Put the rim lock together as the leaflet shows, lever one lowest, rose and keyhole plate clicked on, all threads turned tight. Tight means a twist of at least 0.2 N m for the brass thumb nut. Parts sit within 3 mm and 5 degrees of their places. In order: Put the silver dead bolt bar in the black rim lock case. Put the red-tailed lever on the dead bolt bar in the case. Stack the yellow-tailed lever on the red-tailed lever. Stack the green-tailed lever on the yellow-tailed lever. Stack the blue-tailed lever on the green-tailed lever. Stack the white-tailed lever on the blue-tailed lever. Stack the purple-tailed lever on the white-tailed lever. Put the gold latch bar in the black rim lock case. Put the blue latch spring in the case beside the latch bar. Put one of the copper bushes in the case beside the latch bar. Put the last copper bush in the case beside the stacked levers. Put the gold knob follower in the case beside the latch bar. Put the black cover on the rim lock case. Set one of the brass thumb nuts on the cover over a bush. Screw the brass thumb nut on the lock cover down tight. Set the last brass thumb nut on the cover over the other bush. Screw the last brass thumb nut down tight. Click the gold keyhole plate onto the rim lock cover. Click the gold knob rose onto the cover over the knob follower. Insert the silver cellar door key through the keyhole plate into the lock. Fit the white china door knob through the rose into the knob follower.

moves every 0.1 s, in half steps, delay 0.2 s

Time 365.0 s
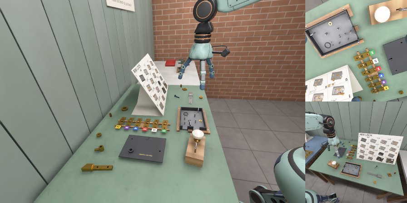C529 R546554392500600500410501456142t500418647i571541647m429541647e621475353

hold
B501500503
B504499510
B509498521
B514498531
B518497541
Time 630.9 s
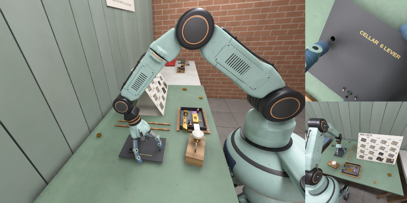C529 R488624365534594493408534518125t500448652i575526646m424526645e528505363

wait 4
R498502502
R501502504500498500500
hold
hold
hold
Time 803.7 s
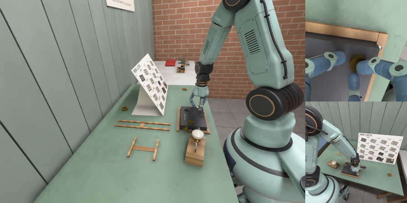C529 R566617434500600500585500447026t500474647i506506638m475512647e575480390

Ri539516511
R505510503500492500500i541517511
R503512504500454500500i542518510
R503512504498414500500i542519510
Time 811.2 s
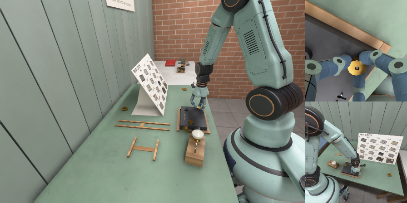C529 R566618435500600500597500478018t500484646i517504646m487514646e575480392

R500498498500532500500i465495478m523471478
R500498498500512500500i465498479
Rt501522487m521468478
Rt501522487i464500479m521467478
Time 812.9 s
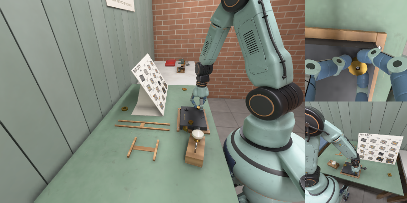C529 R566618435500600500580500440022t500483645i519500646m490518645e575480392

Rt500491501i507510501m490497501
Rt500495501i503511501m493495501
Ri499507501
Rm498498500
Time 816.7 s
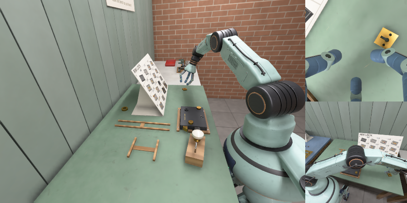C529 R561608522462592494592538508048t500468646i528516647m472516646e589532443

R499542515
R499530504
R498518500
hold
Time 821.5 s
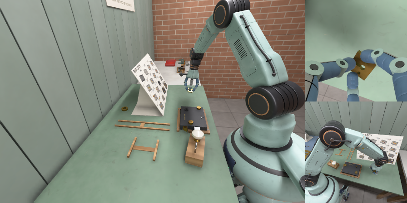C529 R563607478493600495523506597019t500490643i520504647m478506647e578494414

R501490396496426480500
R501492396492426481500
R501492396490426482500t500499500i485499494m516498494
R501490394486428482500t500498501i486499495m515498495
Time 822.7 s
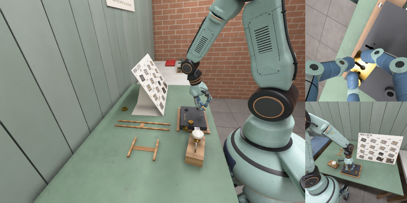C529 R566605413537593496410537523020t500489644i520505647m478506648e572476376

R499534496t500502499i485498494m516497494
R500518500i484498494m516497493
R500506500i485498494
Rm516497494
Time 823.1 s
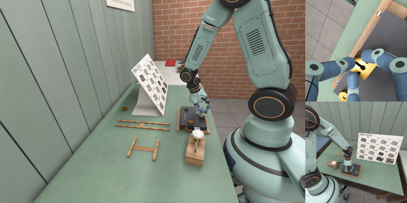C529 R566613412539592495410539520019t500490643i520505647m478506648e566480381

hold
R500500500i484498494
R500506502502500500500
R503512504504500501500
R500514502
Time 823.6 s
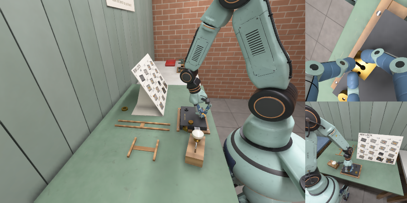C529 R566614412538592496410538520019t500490643i520505647m478506648e566480381

R500512500i485498494
hold
hold
R502502500500502500500
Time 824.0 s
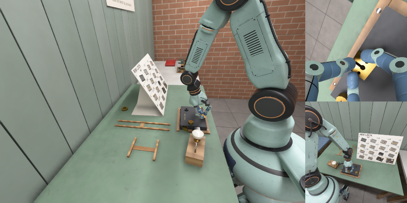C529 R566616412538592497410538521019t500490643i520504647m478506647e565481382

hold
hold
R500508500
R500514500
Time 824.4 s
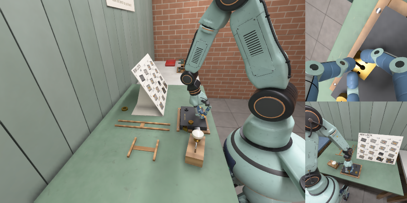C529 R566616412538593497410538522019t500490643i520504647m478506647e565481382

R502518500m516498494
R504522499i484500495m517499494
hold
hold
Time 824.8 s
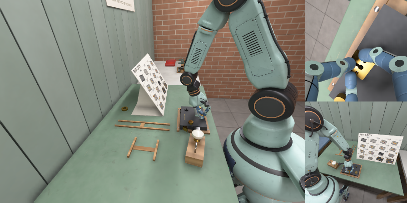C529 R565617413537593497410537522019t500490643i521500645m478502646e564481383

R508508498
R508500498
R506494499
R504490499
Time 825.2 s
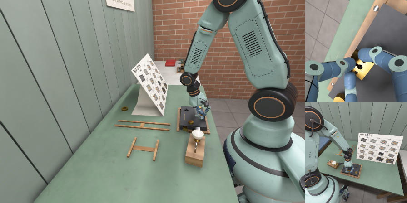C529 R565617413538593497410537522019t500490643i521500646m478502646e564481383

R502492500
R500494500
hold
Ri484498493m516497493
Ri486496494m515496494
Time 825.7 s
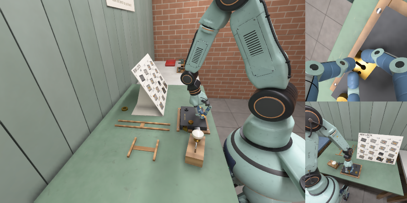C529 R566616412538592496410538522019t500490643i520505648m479507648e565481382

Rt500496501i490498495m511498495
Rt500488503i498503498m503502498
Rt500484503i503506499m498505499
Ri504507499m497506499
Ri504507500m498506500
Ri501504500m499503500
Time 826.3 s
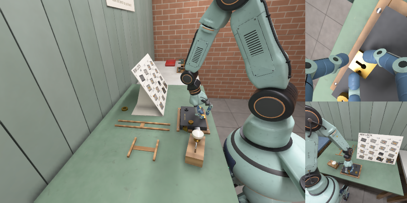C529 R566615413538593497410538522031t500477646i522509646m478510647e565480382

Rt500499500m500501500
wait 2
R500486500
R500470500t500493500i505503500m494503500
R496450499t500489500i509505500m490505500
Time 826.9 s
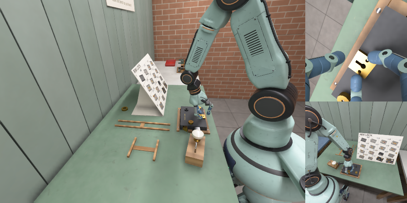C529 R566615412538593497410538522038t500473646i524514646m477514646e565480382

R487438498502500500500t500490500
R467448499504500501500m495503500
R444466497507500505500
R417484495509502506500
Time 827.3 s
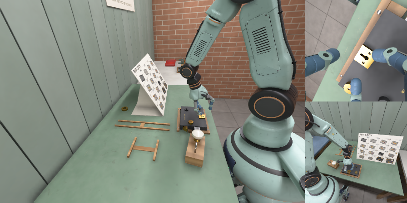C529 R565605412538593497410537522056t500463646i531518646m469518647e572476375

R398498492512502508500
R384506493514502509500i501500500
R381506496515504511500
R378506501517504511500
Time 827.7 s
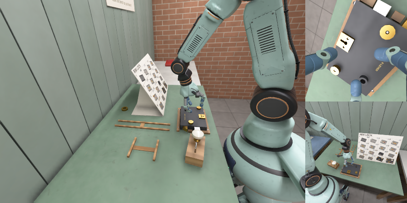C529 R548601412534594504409532525060t500462646i532519646m467519647e570476372

R379506506517502511500
R380508512515502511500
R377508515515502513500
R380506521515502513500
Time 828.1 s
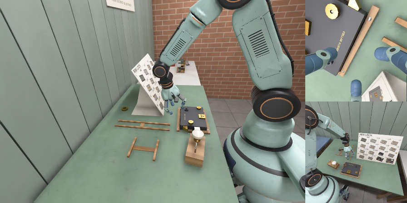C529 R522602412528595515407522530060t500462646i533519646m467519647e558481373

R382506522517502513500
R380506525517502513500
R380506525515502513500
R380508525515502513500
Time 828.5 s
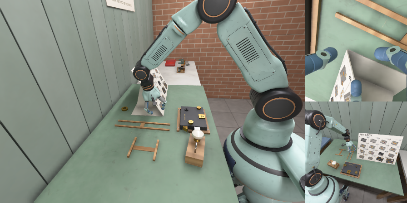C529 R495603416520595525407511534060t500462646i533519646m467519647e545490375

R381508526517502513500
R382508534517502515500
R387508546517502515500
R405508566517502515500
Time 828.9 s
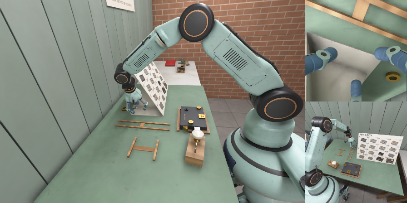C529 R469604422513593535407500537060t500462646i533519646m467519647e532502376

R424508589519502514500
R449508609520502516500
R470508614517500515500
R483512606515500513500
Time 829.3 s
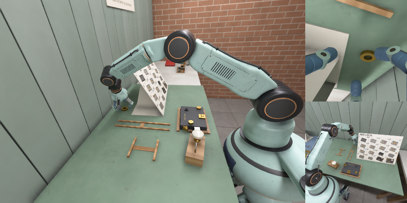C529 R448605436506588546409486538060t500462646i533519646m467519647e522519380

R489520588512500510500
R492536563509500506500
R495548538505500505500
R500546518
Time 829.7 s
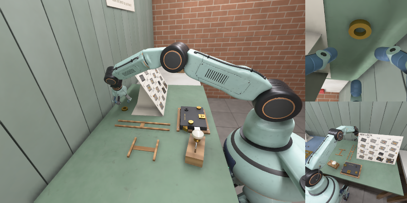C529 R443608459499583556411474537060t500462646i533519646m467519647e519532390

R501534506
R500518502
hold
hold
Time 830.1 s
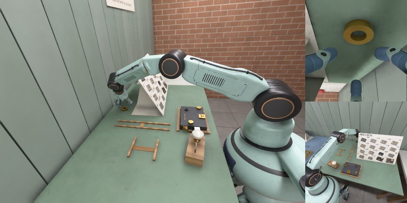C529 R443616462497582557411472536060t500462646i533519646m467519647e519536391

hold
R497510496
R494520493
R495524495502500502500
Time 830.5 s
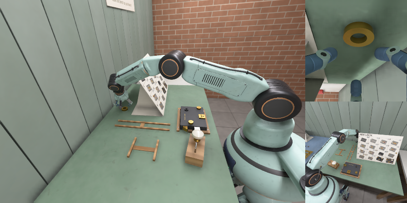C529 R442618462497582557411472536060t500462646i533519646m467519647e518537391

R497524496t500505500i495498500m505497500
R500524498500500500500t500511500i490495500m510494500
R500520500t500511500i490495500
R500512500t500502499i497498499m504498499
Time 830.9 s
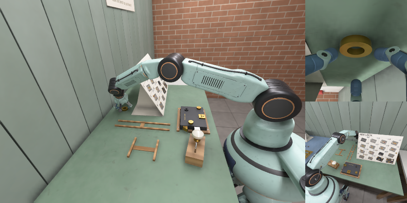C529 R442622461497582558411471536055t500465646i531518646m469518647e517539391

Rt500503498i495494497m504498497
R500506502t500504498i494492497m504498497
Rt500510498i490489496m508495497
Ri490489496m508495498
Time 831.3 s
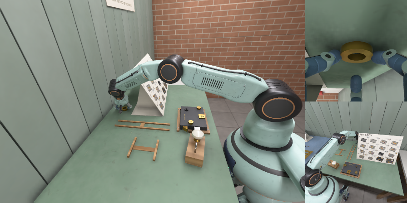C529 R442624461497582557411471536043t500468646i526518646m478513644e517541391

Rt500511498i489488496
Rt500511497i488486495m505497499
hold
Rt500513496i487484494m504498498
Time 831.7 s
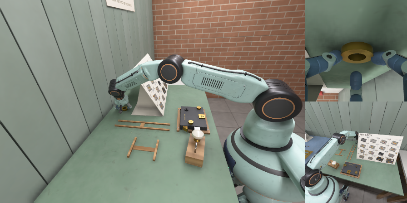C529 R442624461497582557411471536036t500470646i525518646m485508642e517541391

hold
R500502502i487483493
R500494502
R498484502
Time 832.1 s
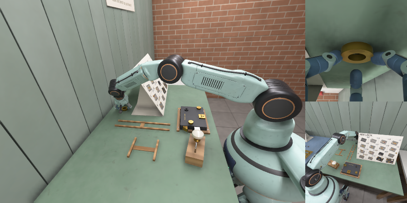C529 R442624461497582557411471536032t500470646i525518646m490506641e517541391

R498476502
R500474500t500515495i484488493m502499499
R502482500t500513496m502499500
Rt500512496m501499500
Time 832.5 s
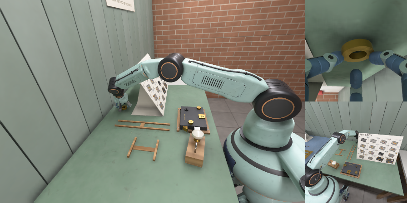C529 R442620461497582557411471536030t500472646i524516646m490506640e517539391

Rt500509497i488485494m499501501
Rt500507498i491485495m497502502
R500496498t500504499i494487497m494503503
R500484498t500504499i494489497m494503503
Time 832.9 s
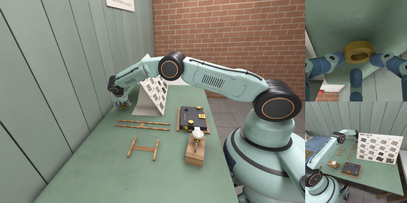C529 R442619461497582557411471536028t500474646i522518646m490506641e518538391

R501470494500502500500t500504499i494491497m495503502
R507458476498506500500t500503499i494493497m496502502
R513456452498510502500m497502501
R521468424496516503500
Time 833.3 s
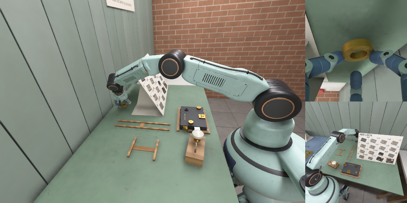C529 R442614460497582557412471537034t500472647i524516647m484509644e518536390

R528482398495520503500i493493497
R533488383495524503500t500506498i492493496m501499499
R536490378495526503500t500507498i491492496m503498499
R547490382495530503500i490492496m503498499
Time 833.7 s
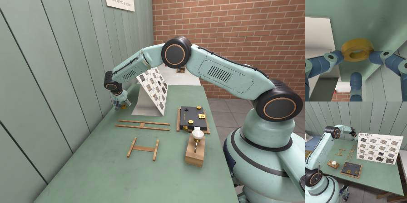C529 R448608439502583555419469550036t500472647i524516647m482510644e521520379

R561488391495532503500i490491495
R582488420496532503500i491491496
R599490453496532503500t500506498i492491496
R616490488496532501500i493491496m499501500
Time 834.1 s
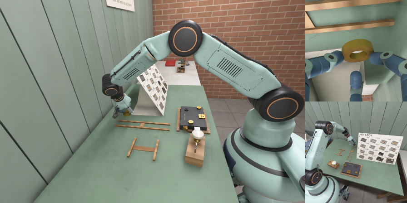C529 R458606418510585552431468565033t500472647i523517647m485508644e525510371

R625490513498532500500t500505498
R626490527498530500500m498501501
R625490534498528502500
R624490536500528500500t500507498i491491496m501499500
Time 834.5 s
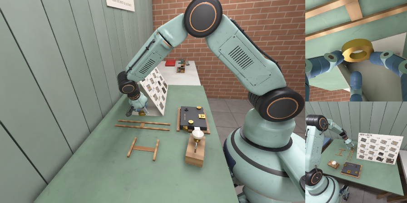C529 R484604416519586548448467579034t500472647i523517647m484509644e536497370

R628490535502528500500t500508497i490490495m503498498
R625490534502528500500
R625490534502528500500t500508498
R625490534504528499500i489489495m501500500
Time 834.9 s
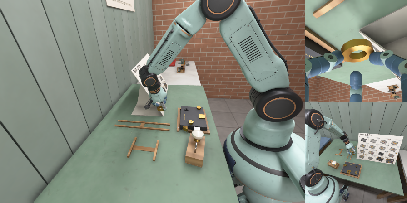C529 R515602424528586543467466588033t500472646i523517647m486508643e552485373

R619492533504526499500t500508498i489489494m501500500
R604498528504524499500
R584508524504520499500t500507497i491490495m499500500
R559528517502512498500t500506498i492490496m498501501
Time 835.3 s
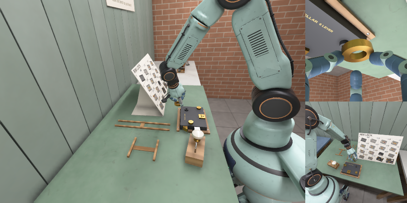C529 R538600430534585540483464592032t500472647i523517647m487508642e561480374

R533546510502508498500
R513546503t500507498i492489495
R504536501i491489495
R502518500
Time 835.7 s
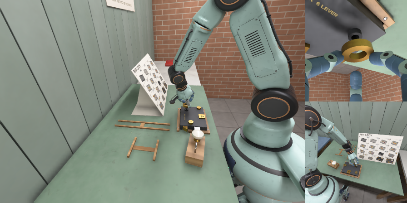C529 R549607433538584538491463592033t500472646i523517647m485508643e561481378

hold
hold
hold
R501502506489500504500
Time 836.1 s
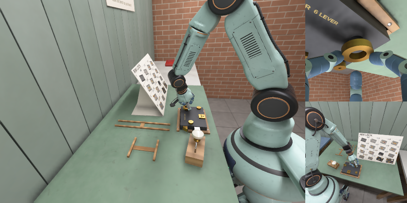C529 R549611433538584538491463592033t500472647i523517647m485509643e558483380

R500506512481500508500
R500506512485500505500
R501506504491500504500
R500504498
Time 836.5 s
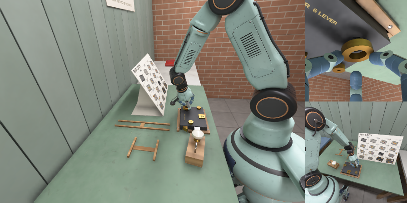C529 R549612434536588530492470595033t500472647i523517647m485509643e559483382

R500502498
hold
R500500498502500500500
R501502496507500496500
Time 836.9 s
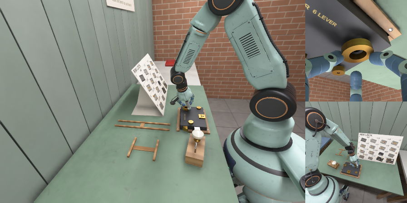C529 R549613434534590528492473596033t500472647i523517647m485509643e560483383

R501504494513500495500
R499504494516500497500
R497504496514500497500
R500508500508500498500
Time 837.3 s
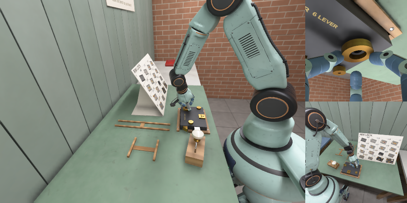C529 R549613434537587534492467594033t500472647i523517647m485509643e558484382

R500510500
R500506500
hold
hold
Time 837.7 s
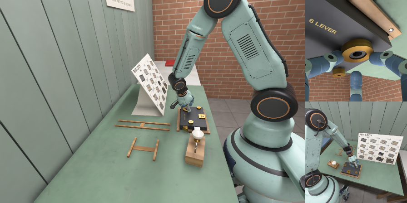C529 R549615434537584538491462592033t500472647i523517646m485509643e556485382

R500508500i492488495
R500514500
R500518500i493487495m501500499
R500520502i492485495m502499499
R501520504t500508498i490486496m503498499
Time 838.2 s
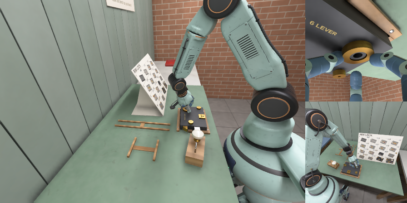C529 R549615433537585539491462592032t500473646i521519646m485509643e555485382

Rt500508498i488484495m505497498
R501508506500500500500i488483494
R500500508i489483495
R500492508t500506498i490484495m499500500
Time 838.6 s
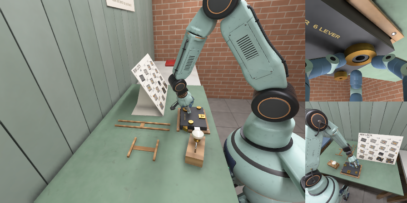C529 R549616433537585539491462592028t500477644i520522645m489506642e555486382

R501488506t500506498i492487496m497502501
R501490504t500507498i494491496m496503502
Rt500508498i494493497m496502502
hold
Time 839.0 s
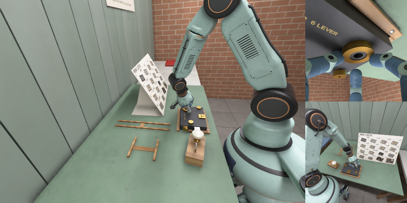C529 R549615433537585538491462592030t500472646i521518647m489507642e556485382

Rt500507498i498496499m498501501
Rt500495501i511504503m487507504
Rt500492502
R498502502t500491502i509504502
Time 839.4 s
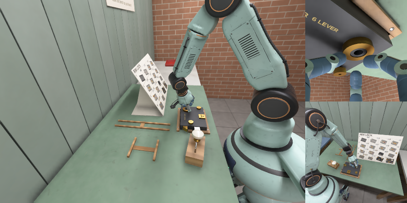C529 R549614433537585538491462592024t500476645i516511644m485509643e557485382

Rt500493501
Rt500497500m499501500
Rt500501500
Rt500503500i503501501
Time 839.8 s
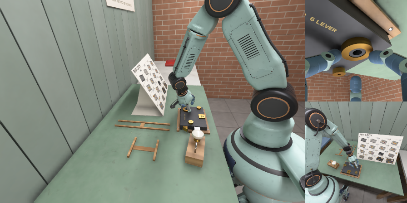C529 R549614434537585538491462592046t500466647i525515646m473515647e556485382

hold
Ri504501501
R500498500
R500486500
R500472500
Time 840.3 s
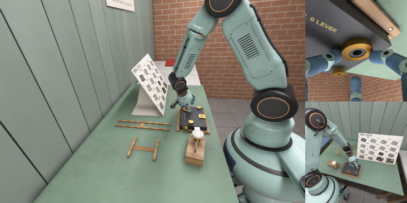C529 R549614434537585538491462592045t500469647i525515646m474515647e556485382

R500468500500502502500i499500500
R500472500501510506500
R500482502501524516500
R501490504500540529500
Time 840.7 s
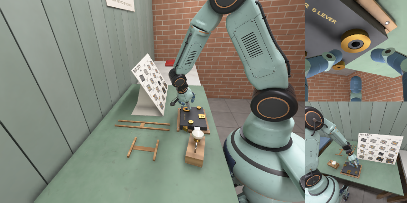C529 R549609433536585538492462592047t500469647i528516647m474515647e560482379

R503494504499554537500
R502496502498562539500
R500496502496566540500
R501496504494570538500
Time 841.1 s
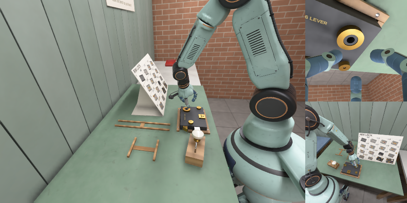C529 R549607434527592528531464588046t500469647i527516647m474515647e567479378

R503496504489572535500
R503496504486568529500
R501496504485564526500
R500498502486554519500
